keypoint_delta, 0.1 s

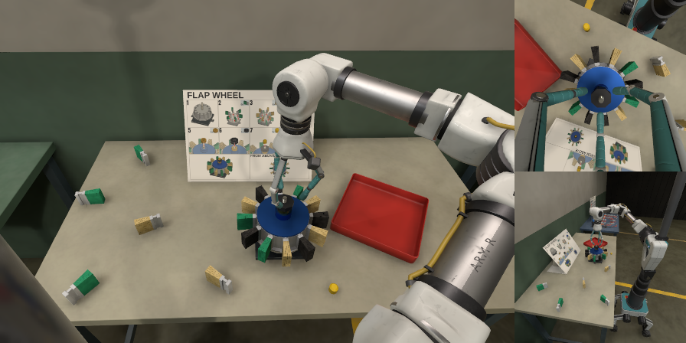R 80 563 501, 1 100 -1, -99 1 11, 56, tips 0 -35 200, 30 17 199, -30 18 199. Base. Camera 752, 1 69 72, 100 -1 0

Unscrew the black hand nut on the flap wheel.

R496526506498501502498500502t500500500i500500500m500500500 B500500500
